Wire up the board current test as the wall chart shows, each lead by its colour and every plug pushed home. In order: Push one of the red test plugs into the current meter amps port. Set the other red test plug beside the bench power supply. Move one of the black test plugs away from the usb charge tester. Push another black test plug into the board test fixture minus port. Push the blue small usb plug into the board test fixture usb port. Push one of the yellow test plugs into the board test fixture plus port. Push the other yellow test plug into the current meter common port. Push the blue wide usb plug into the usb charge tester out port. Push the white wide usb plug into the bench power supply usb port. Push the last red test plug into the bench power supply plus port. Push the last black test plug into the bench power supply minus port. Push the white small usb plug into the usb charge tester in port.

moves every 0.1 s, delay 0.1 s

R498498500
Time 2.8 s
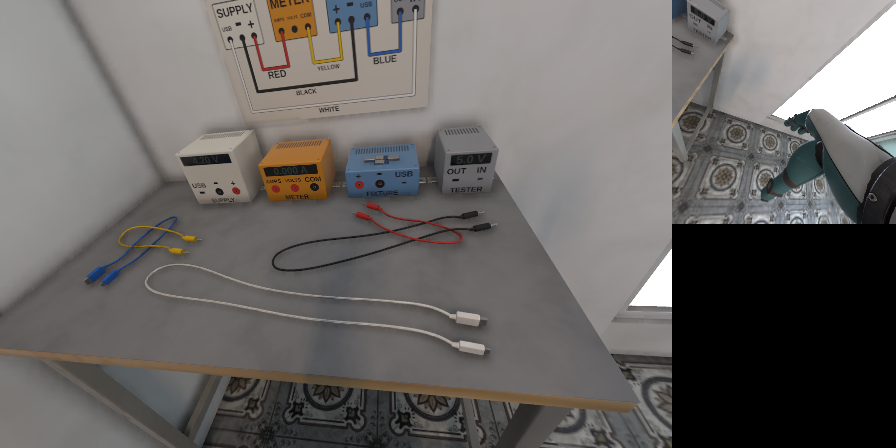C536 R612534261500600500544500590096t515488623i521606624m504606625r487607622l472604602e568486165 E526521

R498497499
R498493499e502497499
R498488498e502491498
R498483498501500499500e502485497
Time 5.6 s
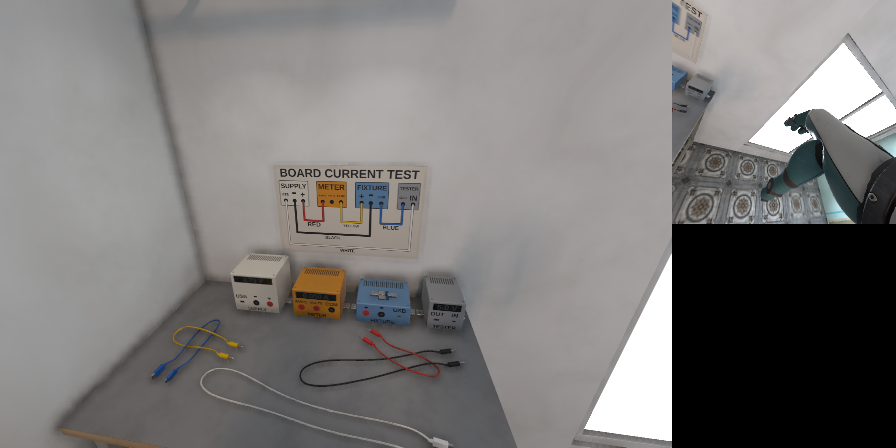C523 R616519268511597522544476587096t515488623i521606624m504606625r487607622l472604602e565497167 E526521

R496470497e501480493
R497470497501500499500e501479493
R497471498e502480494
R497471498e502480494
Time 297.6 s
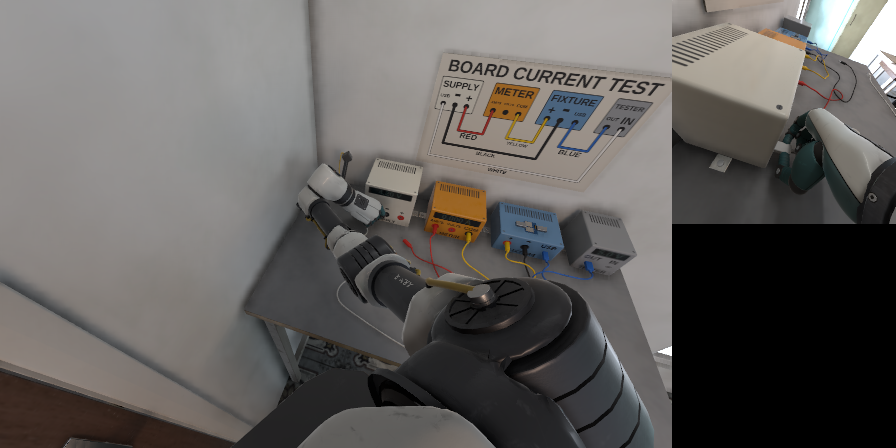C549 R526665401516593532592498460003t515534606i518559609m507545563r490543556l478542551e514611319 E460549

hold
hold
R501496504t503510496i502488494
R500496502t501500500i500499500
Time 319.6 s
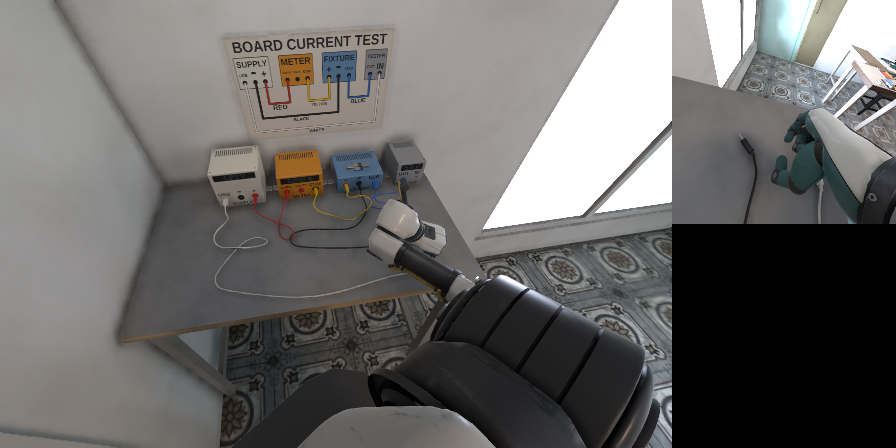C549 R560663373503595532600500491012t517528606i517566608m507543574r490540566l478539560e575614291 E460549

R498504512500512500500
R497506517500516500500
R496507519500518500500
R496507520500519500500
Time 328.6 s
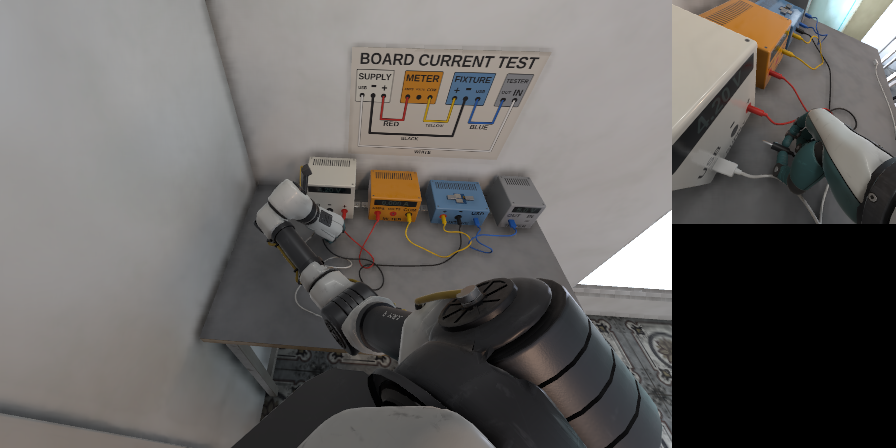C549 R493664385488594532598516487001t518534606i519556608m507545563r490543556l478541551e507622301 E460549

R501499503t500508496i501492496
R500498503t501508497
R500498502
R500498501
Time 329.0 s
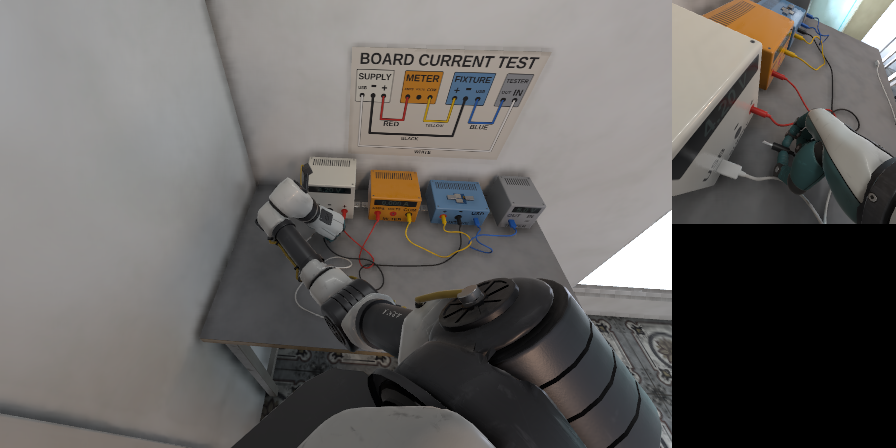C549 R493664387488594532598516487000t518535606i519556608m507545563r490543556l478541551e507621302 E460549

hold
hold
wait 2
R500499508500502500500
R501500516500503500500
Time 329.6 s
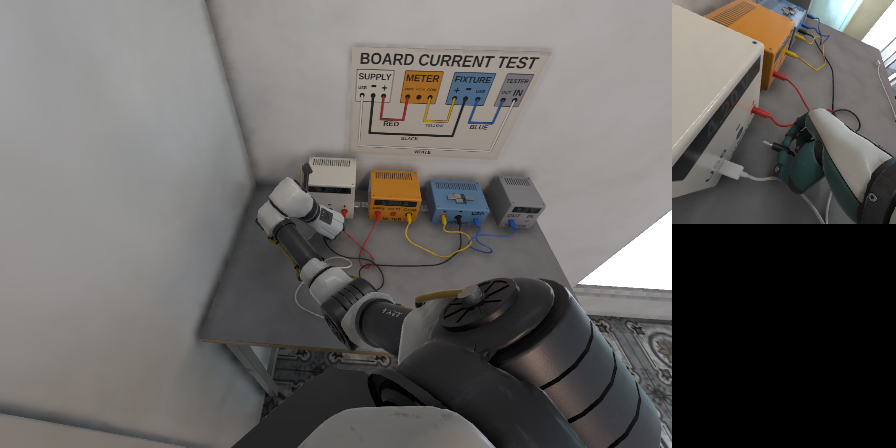C549 R493664387488594532598517487000t518535606i519556608m507545563r490543556l478541551e506621302 E460549

R501499518500503500500
R501499513
R500498509
R500497507
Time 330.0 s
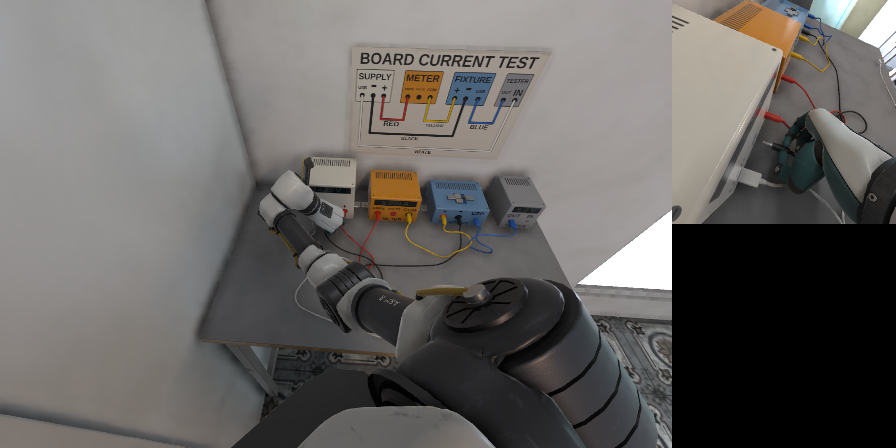C549 R494665394490594532597516483000t518535606i519556608m507545563r490543556l478541551e504616308 E460549

R500497505
R501498505
R501499504
R500498503
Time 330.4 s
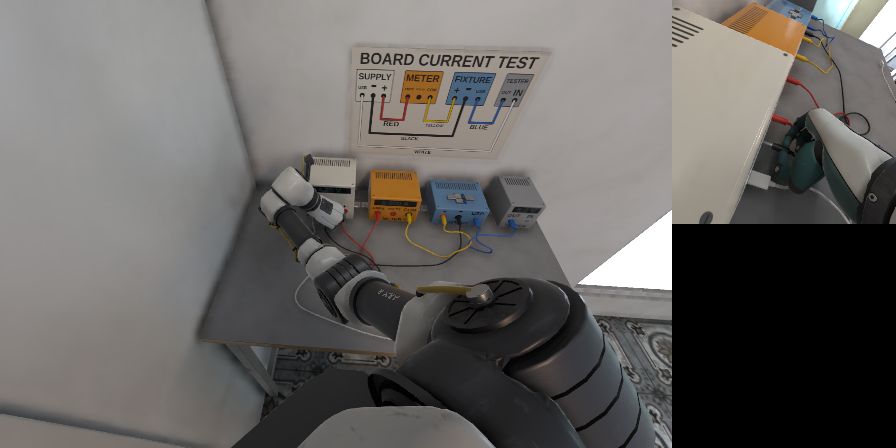C549 R494665397490594532597516483000t518535606i519556608m507545563r490543556l478541551e503614311 E460549

hold
R500497501i502492496
Rt502510495i502490495
Rt502512494i502488494
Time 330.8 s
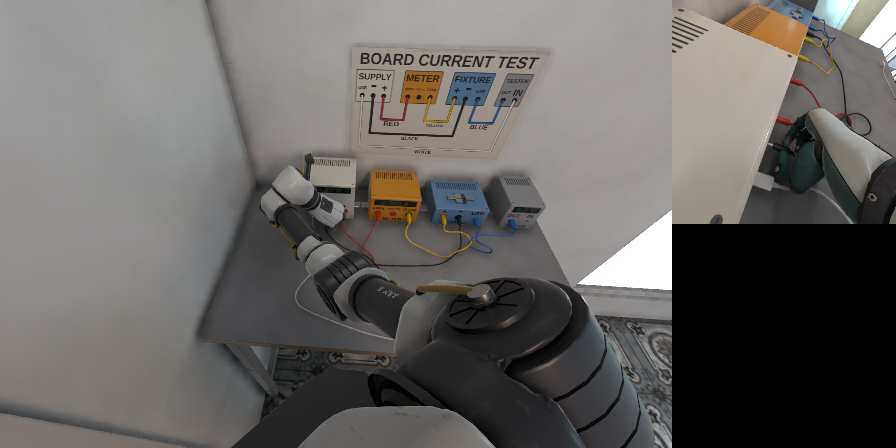C549 R494665398490594532597516484000t517535606i519556608m507545563r490543556l478541551e503613312 E460549

R500498500t502513493i502487492
Rt502515491i502485490
Rt503516490i501484488
R500497502i502484489
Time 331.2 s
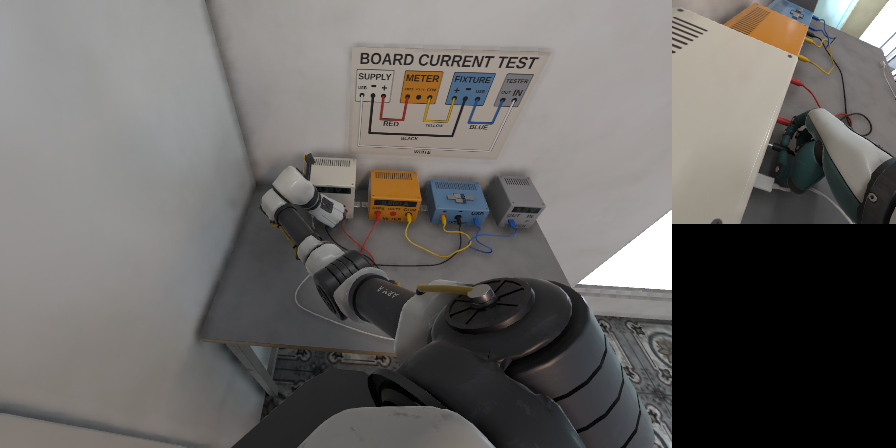C549 R494665398490594532597516483000t517535606i520556608m507545563r490543556l478541551e503613312 E460549

R500497505
R500496508
R500496509
R499495509
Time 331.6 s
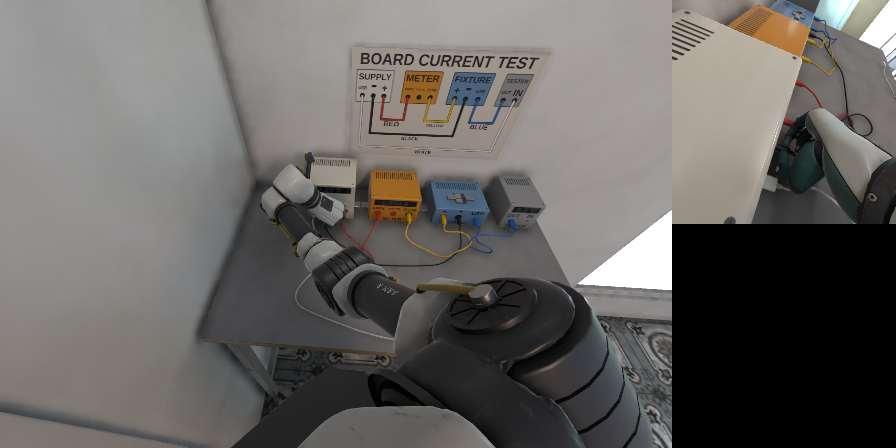C549 R494665400490594532597516483000t517536606i519556608m507545563r490543556l478541551e502611314 E460549

R499496510
R499496511
R499495511t503516491
R498495509
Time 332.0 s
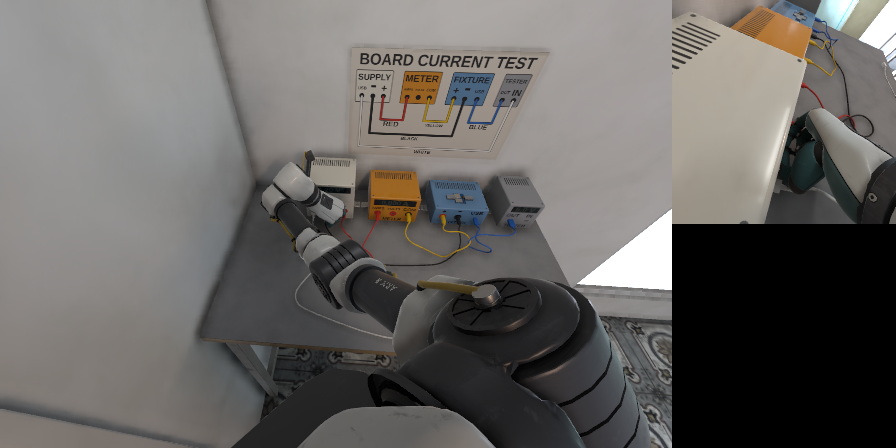C549 R494665402490594532597516483000t516536605i519556608m507545563r490543556l478541551e501609317 E460549

hold
hold
hold
R498496504t503508496i502491495
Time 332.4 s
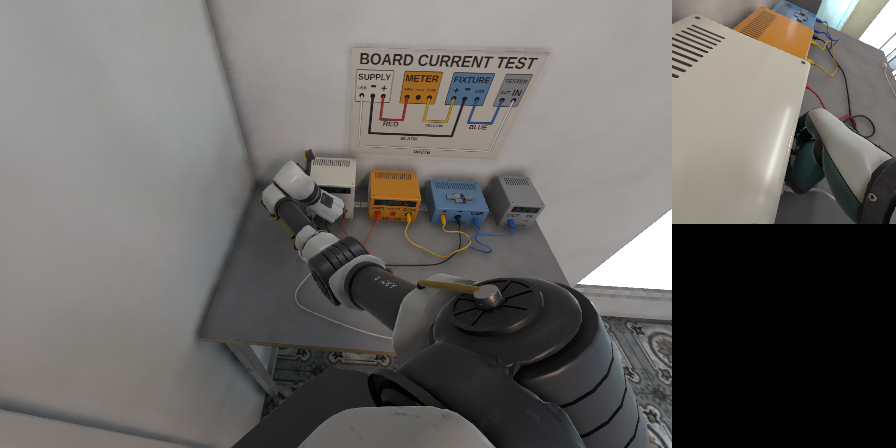C549 R494665403490594532597516483000t514536605i519556608m507545563r490543556l478541551e501608317 E460549

R499496502t501500500i500499500
R500497501t500498500i500502500
R500498498t500495500i499504499
Rt501492501i499509499m500499503r500499502l500499501
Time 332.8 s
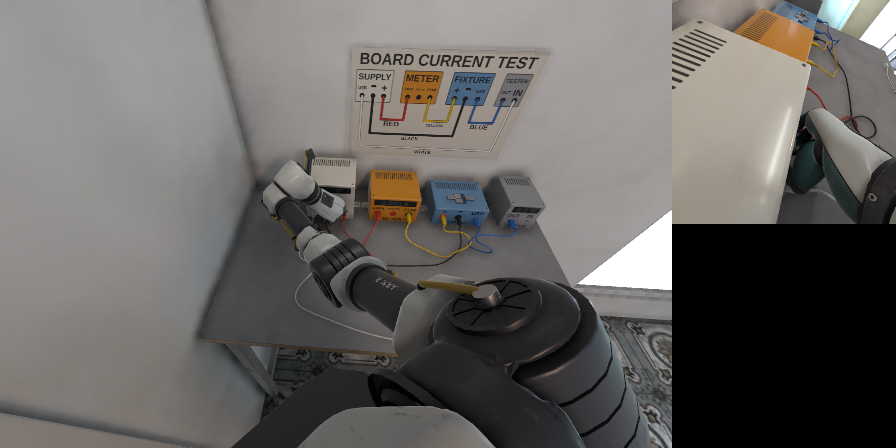C549 R494664403490594532597517483002t514535605i519558609m507545563r490543556l478541551e502609316 E460549

R499496495t502492502i499509499m500499507r500497503l500499504
R500484493500499500500t502497501i498508500m500498507r500498506l500499503
R502472490499496500500t502500500i499505500m500499507r500499504l501499505
R506473486498488500500i499500500m500500505l501499504
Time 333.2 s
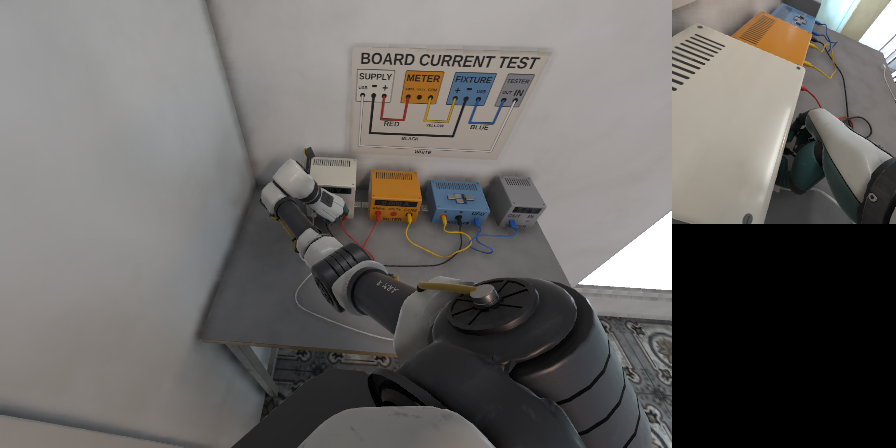C549 R494661401489594532597516485013t516528607i517567607m507543569r490540560l478540555e503610314 E460549

R509483481497479499500i500498500r500500502l501499504
R512494477496473497500i500497500l500500502
R512498477496470496500r500500502
R512501477496469496500m500500501r500500502l500500501
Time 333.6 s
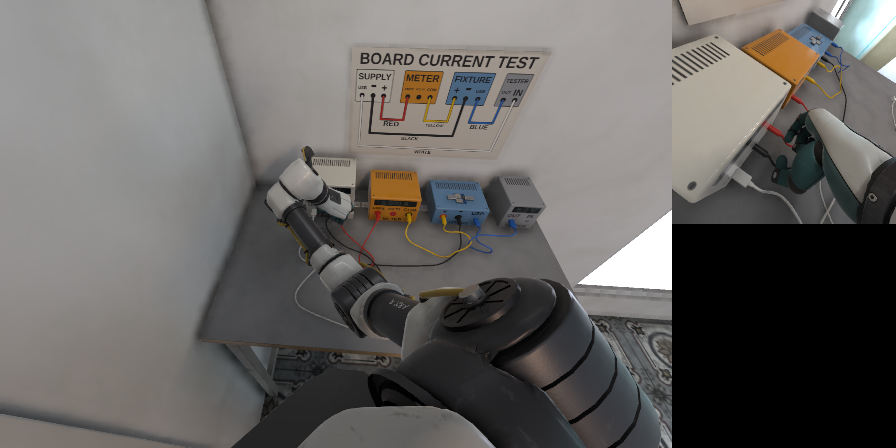C549 R497655393483596523598514514011t517529606i517566607m507543573r490540563l479539559e511619307 E460549

R512502478497470496500
R512502477497470496500r500500502
R512501477497469496500
R511501477498469495500
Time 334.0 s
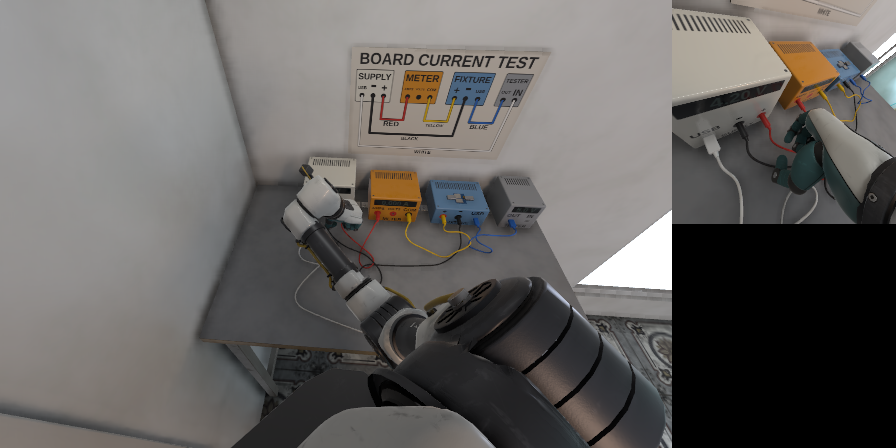C549 R502657383481598510584510554011t517529606i517565607m507543574r490540565l479539560e524627296 E460549

R511501478499470495500
R511502477499470495500
R511501477499470495500
R511502477500469495500
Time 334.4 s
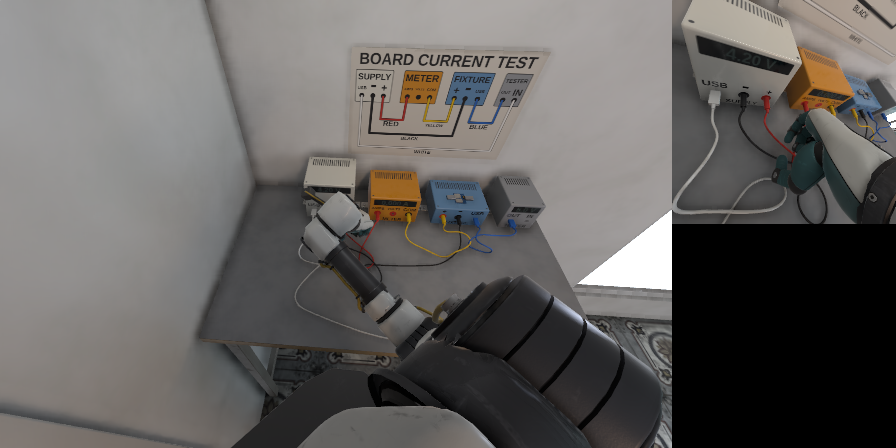C549 R507658374486599501554507584011t517529606i517565607m507543574r490540566l479539560e539630287 E460549

R511502477501470495500
R511502477501470495500
R510501476502470495500
R510501478502471496500
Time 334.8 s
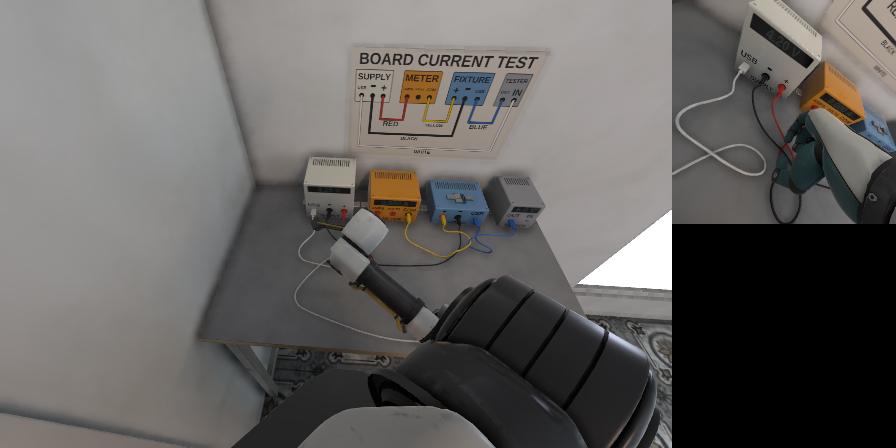C549 R512659365494600498513503599011t517529606i517565607m507543574r490540566l479539560e558628280 E460549

R509502479502473497500
R506501483502478497500
R504500488501485498500
R501500494500492499500
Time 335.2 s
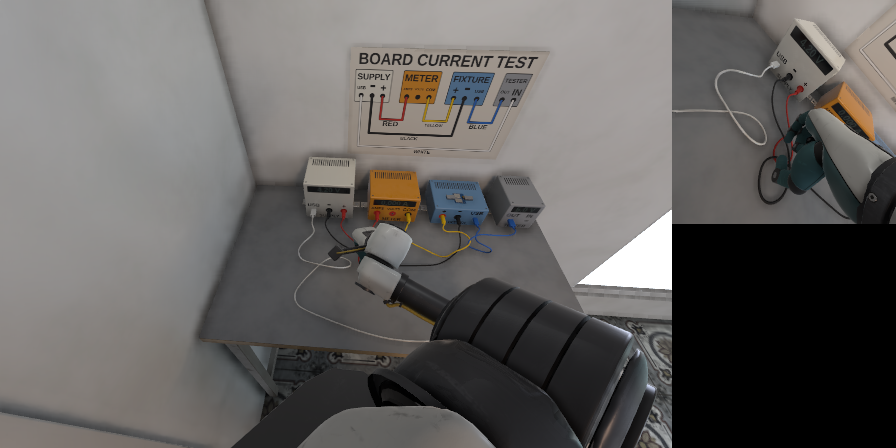C549 R515660357500600500479500598011t517529606i517565607m507543574r490540566l479539560e577617277 E460549

hold
hold
hold
hold
hold
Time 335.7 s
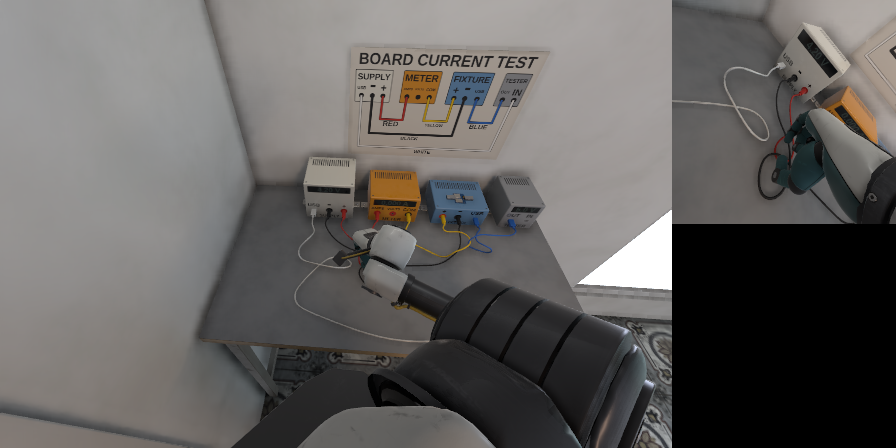C549 R516660356500600500474500597011t517529606i517565607m507543574r490540566l479539560e581614278 E460549

hold
R498499502
hold
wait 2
B499499499
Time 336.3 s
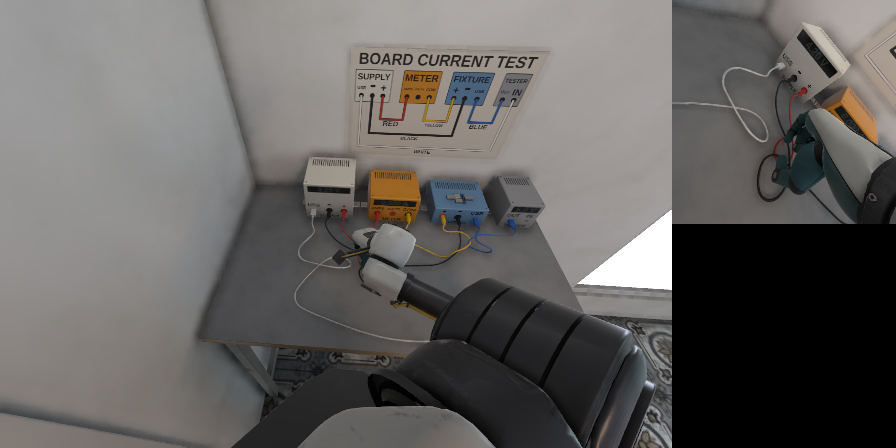C549 R516660357500600500474500597011t517529606i517565607m507543574r490540566l479539560e581614278 E460549

B496497494
B490494485
R500499499 B484490476
B478486469
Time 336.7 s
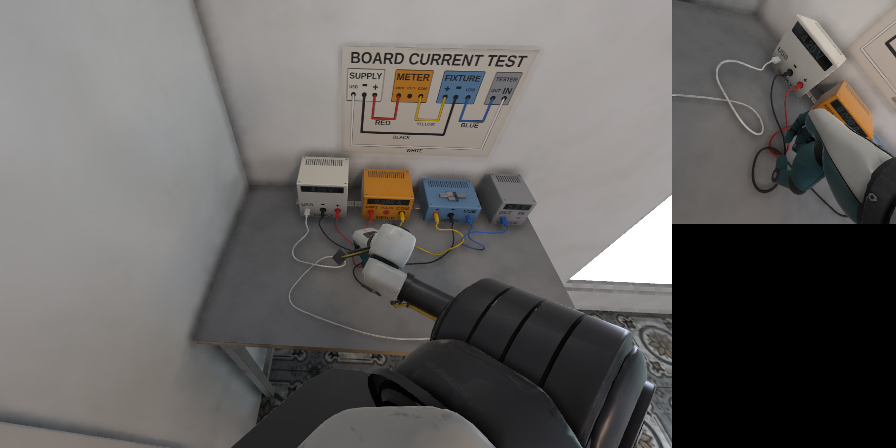C549 R516660356500600499474501597011t517529606i517565607m507543574r490540566l479539560e581614278 E460549

B473483462
B468480455
B464478449
B463478447
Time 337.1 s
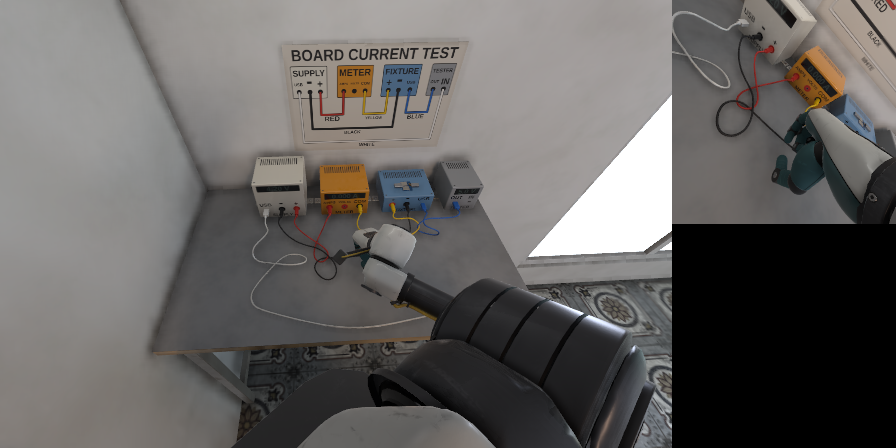C549 R516660357500600499474501597011t517529606i517565607m507543574r490540566l479539560e579614280 E460549

B462477446
R498498498501500500500 B461477445
B461477445
B463478448
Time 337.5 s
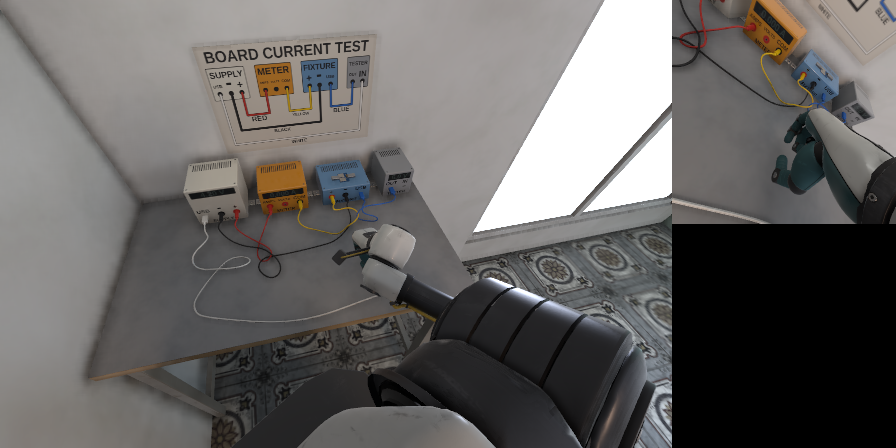C549 R516660356500600500474500597011t517529606i517565607m507543574r490540566l479539560e577615280 E460549

B467479453
B470481457
B475484463
B480488471
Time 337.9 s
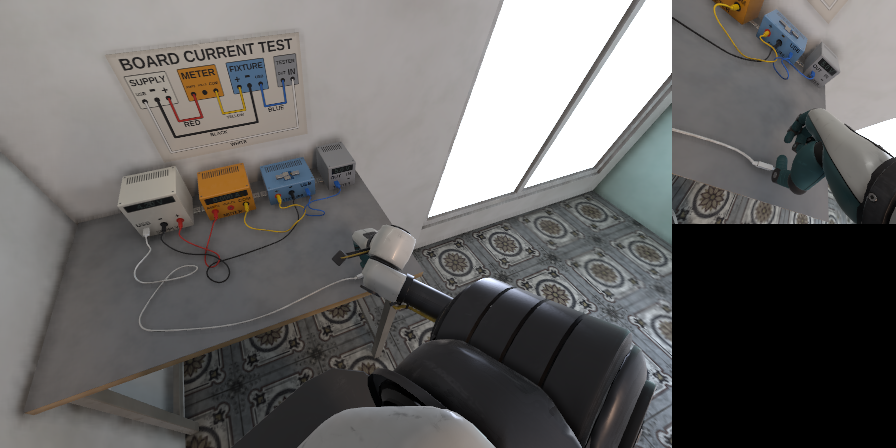C549 R515660357500600500474500597011t517529606i517565607m507543574r490540566l479539560e578615279 E460549

B486491480
B492495489
hold
hold
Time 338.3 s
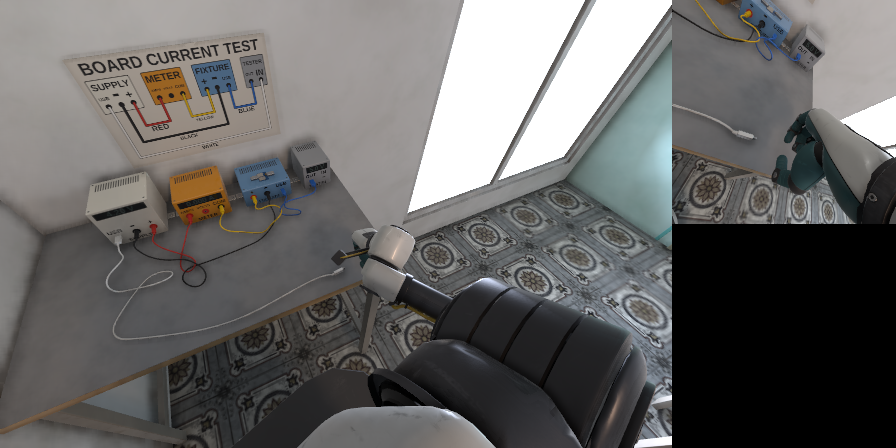C549 R515660357500600500474500597011t517529606i517565607m507543574r490540566l479539560e579615278 E460549

hold
hold
hold
R501504500
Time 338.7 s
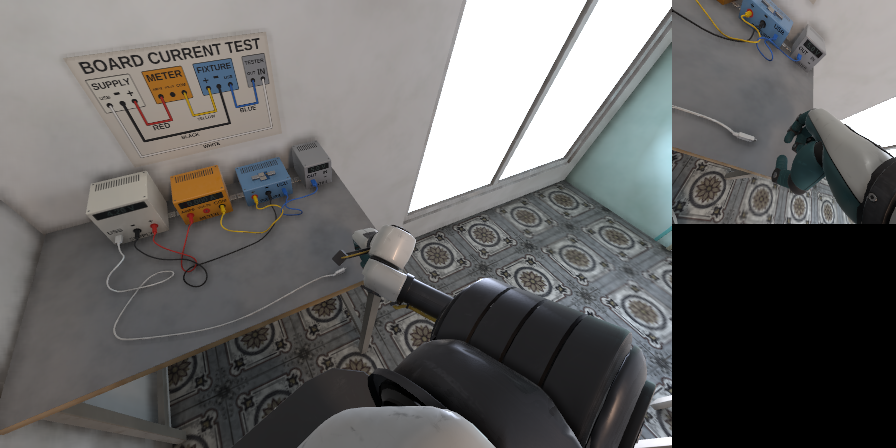C549 R516660357500600500474500597011t517529606i517565607m507543574r490540566l479539560e581615277 E460549

R501508501
R500506501
hold
hold
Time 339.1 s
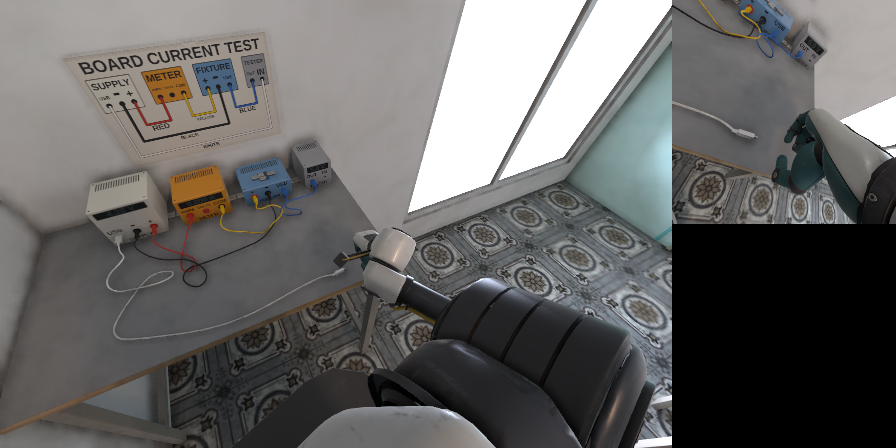C549 R516663357500600500474500597011t517529606i517565607m507543574r490540566l479539560e580615277 E460549

hold
hold
R488503498500495500500
R477507495500490500500
R468510493500487500500
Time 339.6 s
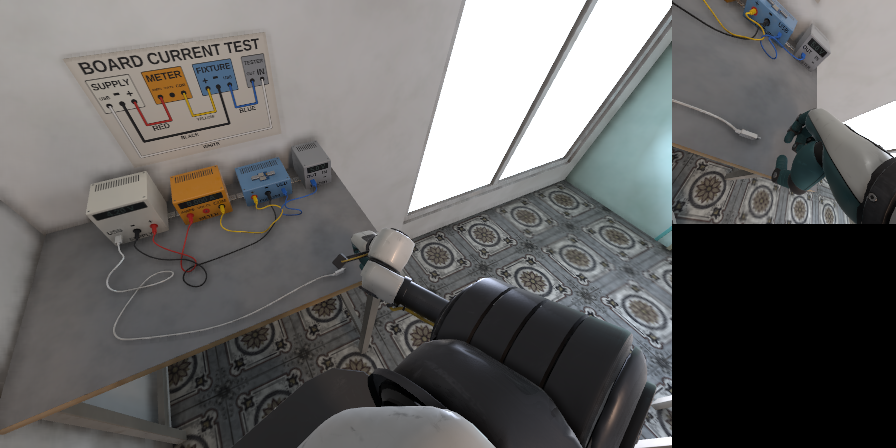C549 R513664357500600500470500595011t517529606i517565607m507543574r490540566l479539560e579617276 E460549

R468510493500486500500
R474509495500489500500
R483508497500492500500
R490508498
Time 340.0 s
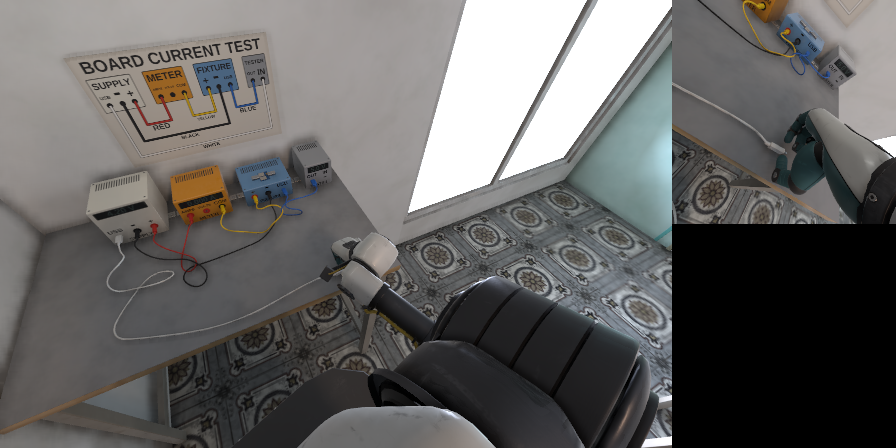C549 R503668354500600500454500589011t517529606i517565607m507543574r490540566l479539560e565626271 E460549

R494509498500498500500
R496509499500499500500
R498508500
R499504500
